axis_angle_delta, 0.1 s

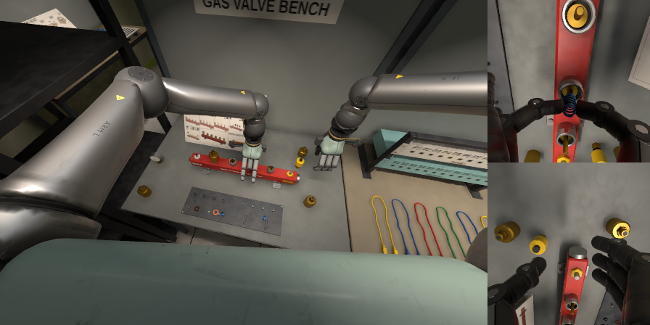R 517 -291 178, -1 1 -100, -100 -2 1, 55, tips 0 -37 144, 23 35 146, 0 36 147, -23 36 147. L 532 -17 116, 0 0 -100, 99 -17 0, 10, tips 0 16 128, 23 -89 140, 0 -12 130, -23 -89 140. Base. Head 2 57. Camera 126 1 746, 54 2 -84, 4 -100 0

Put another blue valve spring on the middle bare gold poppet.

right position: 0.0 0.0 0.0; gripper: 5.5; thumb: 0.0 -0.1 0.0; index: 0.0 0.0 0.0; middle: 0.0 0.0 0.0; ring: 0.0 0.0 0.0
left position: 0.0 0.0 -1.1; rotation: -0.37 -0.90 -0.24 0.1; gripper: 0.0; thumb: 0.0 -0.2 -0.1; index: 0.0 0.0 0.0; middle: 0.0 0.4 -0.2; ring: 0.0 -0.4 -0.4
base: 0.0 0.0 0.0
